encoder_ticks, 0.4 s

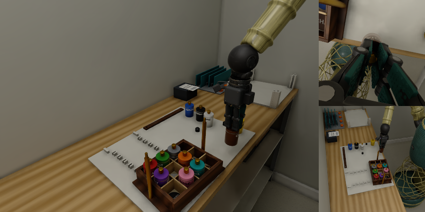R joints 151 19 34 135 -52 -40 66, 492 -79 1013, 1 0 -100, 3 -100 0, 11. Torso joints 624. Base. Camera 186 482 1390, 71 -54 -44, -63 -78 -6
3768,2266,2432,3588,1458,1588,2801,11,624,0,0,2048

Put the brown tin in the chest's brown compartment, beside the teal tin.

3743,2180,2539,3528,1532,1571,2848,0,624,0,0,2048
